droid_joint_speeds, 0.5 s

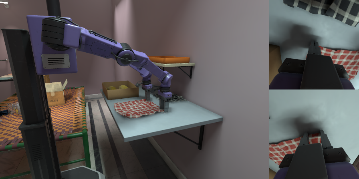R joints 79 -4 27 23 -13 -69 35, 637 -139 814, 0 0 -100, 1 -100 0, 43. L joints 81 -1 46 37 -45 -62 52, 630 83 818, 9 0 -100, 1 -100 0, 2. Torso joints 840. Base. Camera 129 -902 1191, 35 90 -26, 93 -37 -1

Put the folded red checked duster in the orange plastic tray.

[-0.03, -0.02, 0.01, -0.06, 0.01, -0.03, 0.00, 0.54, 0.01, 0.00, -0.02, 0.02, -0.01, 0.02, 0.02, 1.00, 0.000, 0.000, 0.000, 0.000]
